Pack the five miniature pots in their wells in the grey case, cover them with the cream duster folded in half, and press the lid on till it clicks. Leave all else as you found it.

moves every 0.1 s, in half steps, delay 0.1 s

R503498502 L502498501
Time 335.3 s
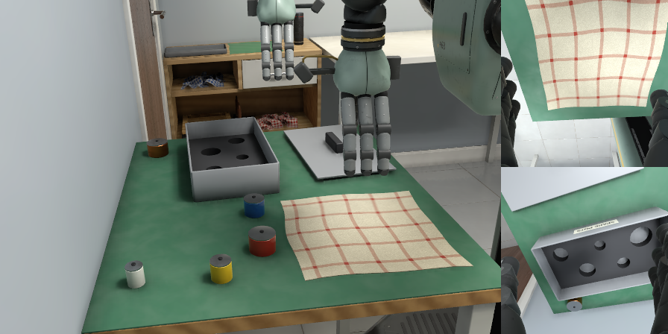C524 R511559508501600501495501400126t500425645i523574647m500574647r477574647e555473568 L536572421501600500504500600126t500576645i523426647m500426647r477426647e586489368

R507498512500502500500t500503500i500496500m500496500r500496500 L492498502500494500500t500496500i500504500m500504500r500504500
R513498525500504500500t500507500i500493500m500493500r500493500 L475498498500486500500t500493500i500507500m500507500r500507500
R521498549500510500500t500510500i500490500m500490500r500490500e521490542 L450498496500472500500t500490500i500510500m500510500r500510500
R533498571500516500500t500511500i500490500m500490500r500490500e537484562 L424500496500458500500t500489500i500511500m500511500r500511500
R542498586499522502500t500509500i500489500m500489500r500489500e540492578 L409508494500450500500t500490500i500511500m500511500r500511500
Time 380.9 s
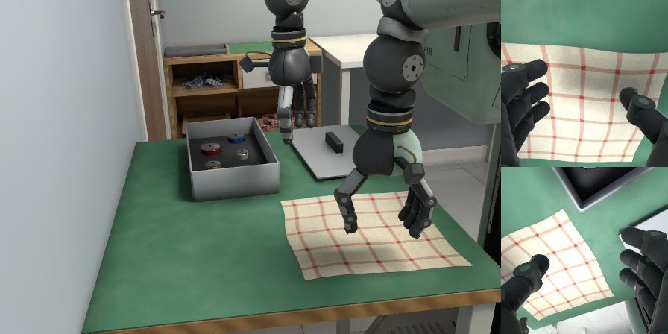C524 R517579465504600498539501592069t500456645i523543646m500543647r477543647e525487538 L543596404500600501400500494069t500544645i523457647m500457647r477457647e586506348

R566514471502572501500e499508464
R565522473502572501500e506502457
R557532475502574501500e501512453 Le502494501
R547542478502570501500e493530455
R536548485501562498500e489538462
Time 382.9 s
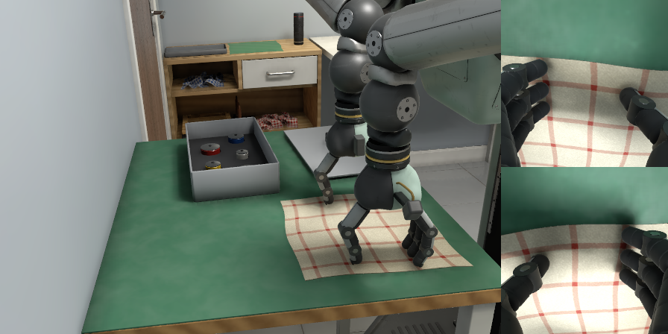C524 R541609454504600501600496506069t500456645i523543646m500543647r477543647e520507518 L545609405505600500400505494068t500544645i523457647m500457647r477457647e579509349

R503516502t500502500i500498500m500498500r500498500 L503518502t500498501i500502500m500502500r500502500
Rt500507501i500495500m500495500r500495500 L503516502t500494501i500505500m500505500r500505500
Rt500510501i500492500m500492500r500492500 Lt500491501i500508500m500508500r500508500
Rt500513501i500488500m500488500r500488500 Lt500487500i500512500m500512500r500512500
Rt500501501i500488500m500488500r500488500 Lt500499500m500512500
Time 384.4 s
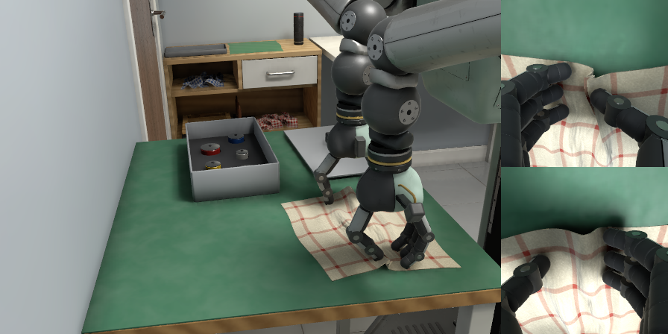C524 R541610454502600501600498506052t500457644i523526646m500527646r477525645e520507517 L546610405506600500400506494025t500515639i523479644m500472644r477478644e579510349

Rt500527495i500489498m500491498r500491498 Lt500493499i500508499m500517498r500510499
Rt500525495i500492499m500493499r500492499 Lt500494499i500507499m500517498r500510499
Rt500522495i500493499m500493499r500493499 Li500506500m500518498r500510499
Rt500520495i500493499m500493499r500493499 Lt500496499i500505500m500519497r500511498
R508510503t500517496i500493499m500493499r500493499 Lt500496499i500504500r500511498
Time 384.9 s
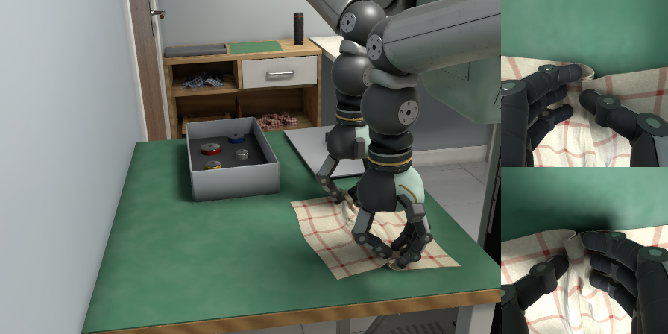C524 R541610454502600501600498506016t500478641i523507642m500512643r477510643e520508517 L547610405507600500400508494011t500504637i523489643m500476645r477483645e579510349

Ri500494499m500494499r500493499 Li500504500m500519497r500510498
Rt500510498i500494500m500494500r500494500 Lt500497500m500520497r500506499
Rt500509498i500494500m500494500r500494500 Lt500499501
Rm500493500 Lt500500502m500520497
Rt500507499i500496500 Lt500503503i500500501m500519498r500500501
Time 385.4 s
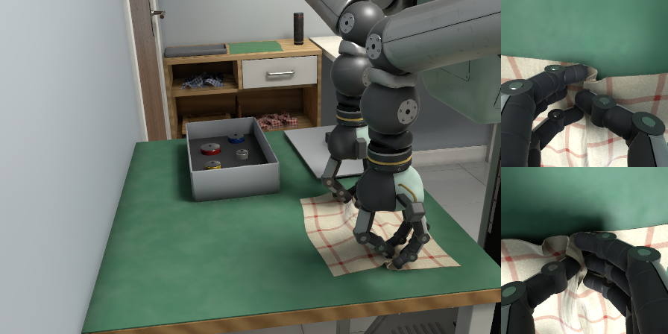C524 R542610454504600501600496507002t500487640i523500642m500507643r477504643e519508517 L547610405508600500400508494007t500501636i523493643m500475646r477493643e578510349

Rt500504500i500498501m500495500r500497500 Lt500505503i500498501m500518498r500498501
Rt500500501i500501502m500497501r500501502 Lt500507504i500497502m500516499r500497502
Rt500498502 Lt500507504r500497502
Rt500497502i500502502m500498501r500502502 Lt500507504i500497502m500515499r500497502
Rt500496502r500502502 Lt500507503i500497501m500514499r500497501
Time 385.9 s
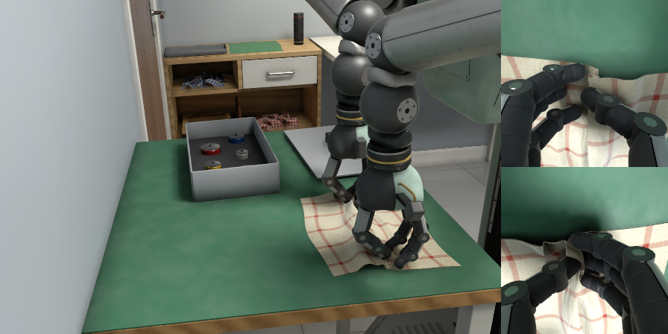C524 R542610454504600501600496506002t500487641i523498644m500507644r477501644e519508517 L547610405508600500400508494013t500506641i523490645m500475647r477490645e578509349

Rt500495502i500503502m500499501 Lt500507503
R499508502t500499501i500501501m500497501r500501501 L493512500t500503502i500500499m500516498r500501500
R499502502t500503500i500499500m500495500r500499500 L491506499t500499500i500503499m500518497r500503499
R499502502 L491504499
R498502503t500505499i500498500m500495499r500498500 Lt500498499
Ri500498500m500494499 Li500502500m500518496r500502500
Ri500498500r500498500
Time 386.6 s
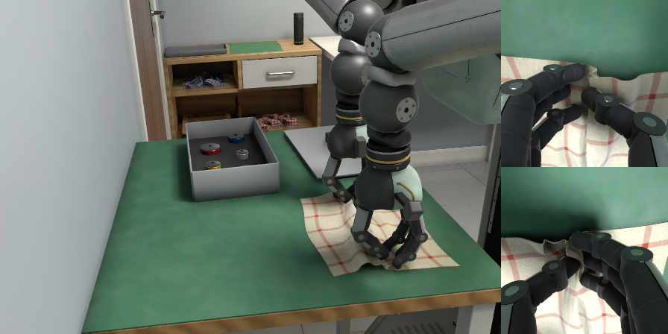C524 R542610454505600501600495506001t500487642i523497644m500506646r477501644e520508517 L546609405507600500400507494009t500506641i523492645m500479648r477492645e578509349

Rt500505498i500498499m500493498r500498499 Lt500499500
Ri500498499r500498499 Li500501500r500501500
Rr500498499 Lt500499500m500513497
R499504502m500493498 Lt500499500i500501500r500501500
Ri500499500 Lm500513497
L496504502t500499500i500501500m500513497r500501500
Lt500499500r500501500
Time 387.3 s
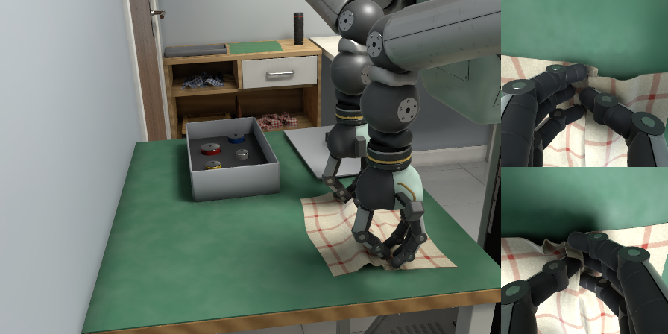C524 R542609454505600501600495506001t500487642i523495644m500506646r477498644e519508517 L546609405506600500400506494003t500504640i523494645m500484647r477494645e579509349

L497504501t500498500i500501500r500502500
R499498502 L497496501i500501500m500509498
R499486502 L500486500i500502500
R501470503 L502472501t500497500m500508498r500502500
R503458502t500506498 L503458502t500496499i500502500
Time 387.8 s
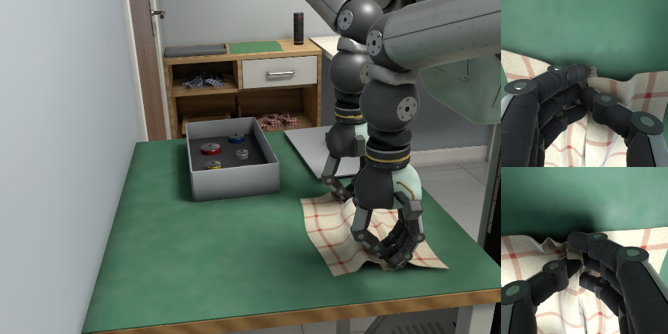C524 R541608454505600501600495506000t500487642i523495644m500505646r477498644e520507518 L545609405505600500400505494000t500504641i523495645m500490646r477495645e579509349

R505460503r500499500 L502458504m500507498
R503468502 L502466504t500496498i500502499r500502499
R501482503m500493497 L502482501t500495498m500508497
Rr500499500
Li500501500m500508497
